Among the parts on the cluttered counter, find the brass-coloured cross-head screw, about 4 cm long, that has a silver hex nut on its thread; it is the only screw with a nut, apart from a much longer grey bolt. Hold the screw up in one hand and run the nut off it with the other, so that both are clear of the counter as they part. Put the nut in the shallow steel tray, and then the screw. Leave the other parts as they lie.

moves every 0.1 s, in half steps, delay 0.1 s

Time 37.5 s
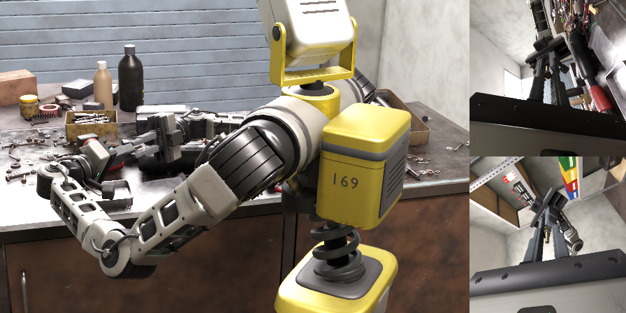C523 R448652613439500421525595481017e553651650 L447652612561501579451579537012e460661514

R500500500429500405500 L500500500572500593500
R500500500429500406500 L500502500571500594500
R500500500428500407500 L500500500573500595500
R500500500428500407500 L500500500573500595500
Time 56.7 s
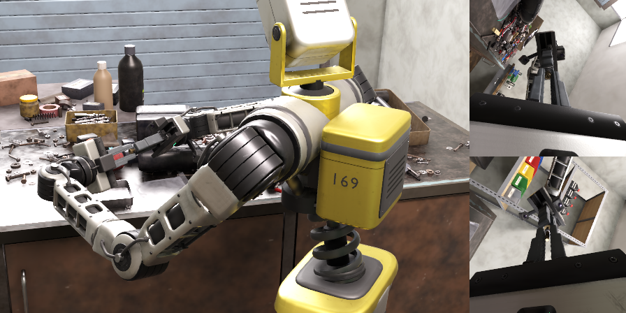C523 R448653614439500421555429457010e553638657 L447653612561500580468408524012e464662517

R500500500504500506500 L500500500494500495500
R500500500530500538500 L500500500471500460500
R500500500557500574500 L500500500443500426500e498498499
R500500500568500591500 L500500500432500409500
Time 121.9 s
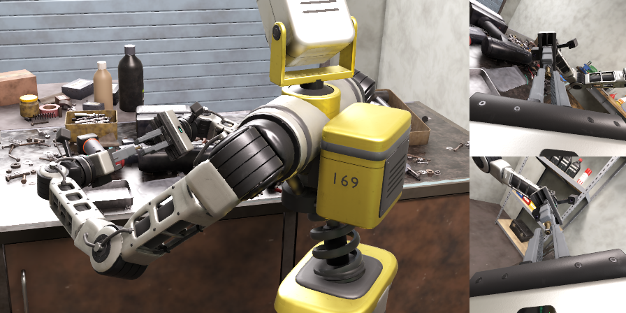C523 R451652617439500421442431545017e550666634 L447652612561500579575466443012e456658511

R500500500427500406500 L502500501573500595500
R500500500427500406500 L500500500573500595500e514510512
R500500500427500405500 L500500500573500595500
R502500501427500405500 L500500500573500595500
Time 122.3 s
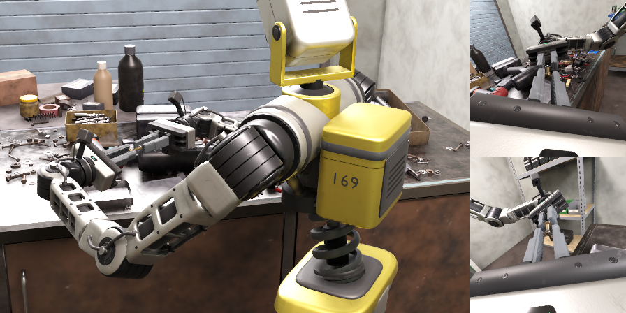C523 R451653617439500421421512560017e553663639 L447653612561500579568551447012e459660512

R500498500428500407500 L500500500573500595500
R500500500428500407500 L500500500573500594500
R499500502427500405500 L499500502573500594500
R501500503427500405500 L500500500573500595500
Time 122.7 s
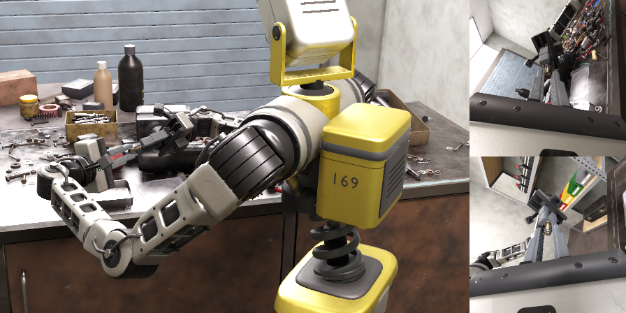C523 R451653617439500421464589527017e555657645 L447653612561500579504600497012e461661514

R500500500427500405500 L500498500573500595500e511506510
R501500498427500405500 L500500500573500595500
R500500500428500407500 L500500500572500593500
R501500503428500407500 L500500500571500595500
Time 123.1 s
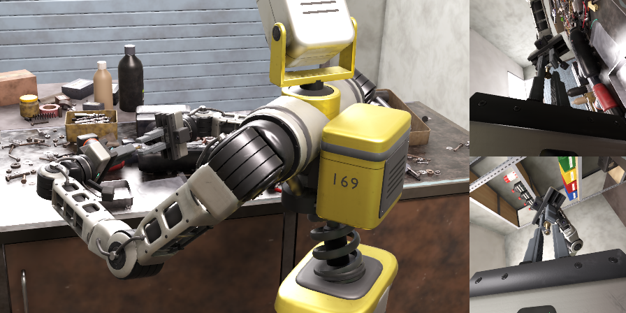C523 R451653617439500421524595481017e556653648 L447652612561500579448575540012e462662516

R500500500427498405500 L500500500573500595500
R500500500427498405500 L500500500573500595500
R500500500433500412483 L500500500567500588500e511504510
R500500500458500445500 L502500501543500556500
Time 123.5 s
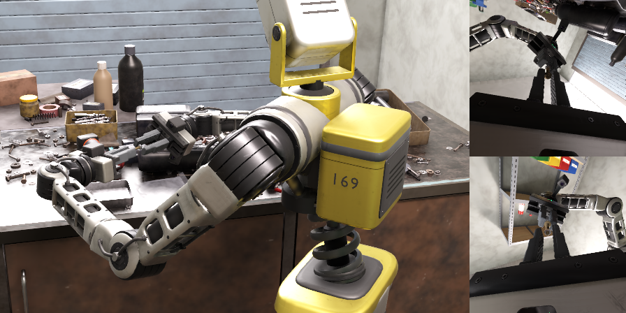C523 R451652618439500420574538444017e556648653 L447653612561500580421497561012e463662516

R502500501484500478500 L502500501516500522500
R500500500497500496500 L500500500503500504500
R500498500505500507500 L500500500496500494500
R500500500529500540500 L500500500473500461500
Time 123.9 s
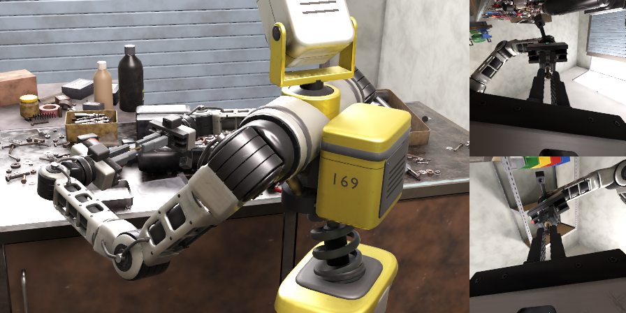C523 R451652618439500421579507439009e556645654 L447652612560500580425467557012e464663518

R500500500555500573500 L500500500445500427500
R498500499567500588500 L498500499431502411500
R500500500570500592500 L500500500430502408500
R500500500572500593500 L500500500430500408500
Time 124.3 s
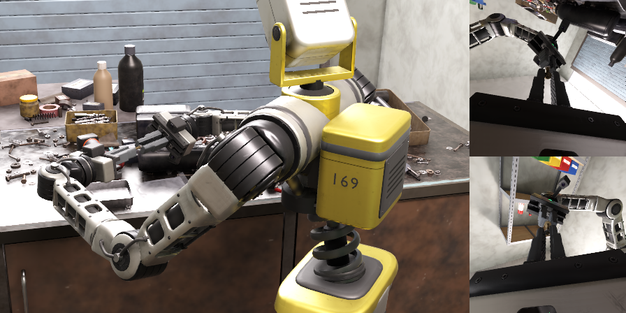C523 R451652618439500421559567455009e556650651 L447652612561500579425531558012e463662516

R500500500571500594500 L500500500428500407500e498500495
R501500498569500594500 L500500500428500407500
R500500500570500592500 L500500500428500407500
R501500498570500592500 L500500500430500408500
